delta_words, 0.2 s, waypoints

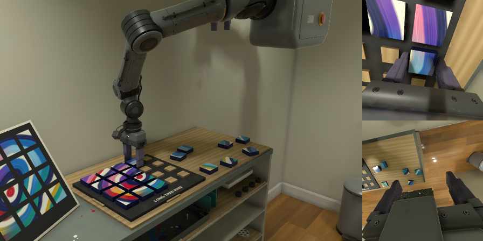R 187 69 1643, 0 100 0, 66 0 75, 94. L -173 537 1169, 0 100 0, -75 0 67, 57. Base. Camera 577, 0 31 95, 100 -1 0

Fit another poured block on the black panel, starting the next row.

R right 0 L down 1 tipaway 0 open 4 B500500500
